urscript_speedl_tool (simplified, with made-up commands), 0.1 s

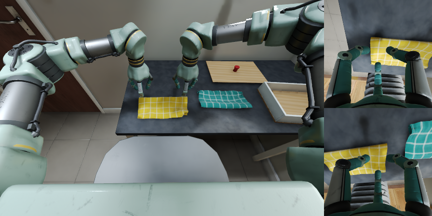R 109 422 417, 1 100 1, 81 0 -59, 45, tips 0 -30 146, 26 15 147, -27 15 147. L -101 421 414, -1 100 1, 81 0 59, 45, tips 0 30 147, 27 -15 147, -27 -16 147. Base. Camera 1279, 0 81 58, 100 0 0

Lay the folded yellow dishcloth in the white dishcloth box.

right: speedl(in_tool([0.037, -0.036, -0.020, 0.00, -0.04, -0.29]), a=5)
right: rq_move(175)
right: set_thumb([0.000, 0.000, 0.000])
right: set_index([0.000, 0.000, 0.000])
right: set_middle([0.000, 0.000, 0.000])
left: speedl(in_tool([0.036, 0.049, -0.031, -0.01, -0.04, 0.13]), a=5)
left: rq_move(174)
left: set_thumb([0.000, 0.000, 0.000])
left: set_index([0.000, 0.000, 0.000])
left: set_middle([0.000, 0.000, 0.000])
set_base([0.000, 0.000, 0.00])
